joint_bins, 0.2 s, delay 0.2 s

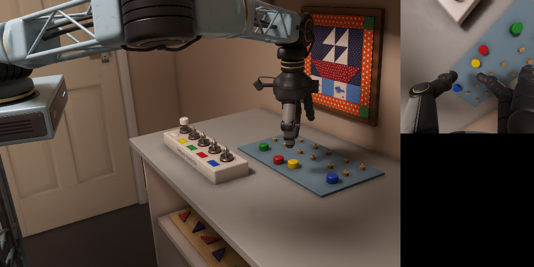R joints 48 79 77 95 -79 77 -13, 770 -54 120, -1 1 -100, 55 83 0, 42, tips 0 -34 175, 30 119 162, 0 31 178, -30 124 158. Torso joints 569. Base. Camera 351 -1066 541, 15 93 -35, 98 -19 -8

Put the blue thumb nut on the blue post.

126 134 126 108 128 129 101 71 128 128 128 128 128 128 128 128 128 128 128 128 128 128 128 128
